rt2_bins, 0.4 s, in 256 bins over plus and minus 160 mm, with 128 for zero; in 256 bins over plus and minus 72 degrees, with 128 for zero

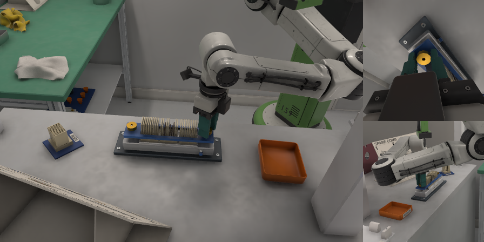R 652 196 82, 0 0 -100, 90 43 0, 30. Base. Camera 1037 653 608, -42 -64 -65, -85 52 4

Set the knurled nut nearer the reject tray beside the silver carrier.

0 128 128 139 128 128 128 142 128 128 128
